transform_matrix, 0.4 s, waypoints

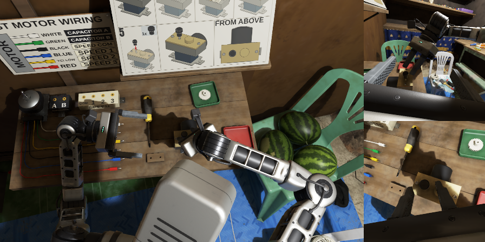R 452 16 907, 38 43 -82, 75 -66 0, 44. L 388 144 1001, 13 -99 -7, -99 -12 -9, 110. Base. Camera 77 -43 1860, 40 8 -91, 20 -98 0
right matrix: 0.539 0.753 0.378 0.452 0.615 -0.658 0.434 0.016 0.575 -0.001 -0.818 0.907; gripper: 0.044
left matrix: -0.079 -0.989 0.127 0.388 -0.080 -0.121 -0.989 0.144 0.994 -0.088 -0.070 1.001; gripper: 0.110
base: 0.000 0.000 0.000

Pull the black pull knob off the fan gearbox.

right matrix: 0.545 0.748 0.380 0.460 0.611 -0.664 0.431 0.026 0.575 -0.003 -0.818 0.886
left matrix: -0.079 -0.989 0.127 0.388 -0.080 -0.121 -0.989 0.144 0.994 -0.088 -0.070 1.000
